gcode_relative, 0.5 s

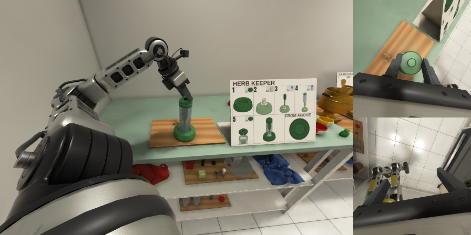R 296 -359 254, 0 0 -100, 0 -100 0, 110. L 395 456 224, 54 -7 -84, -13 -99 0, 45. Base. Head 56 33. Camera 90 74 434, 47 70 -55, 83 -56 0

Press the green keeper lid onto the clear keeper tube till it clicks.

T2 G91 G1 X-17.2 Y2.0 Z20.6 A-0.5 B-4.4 C0.1 S45.2
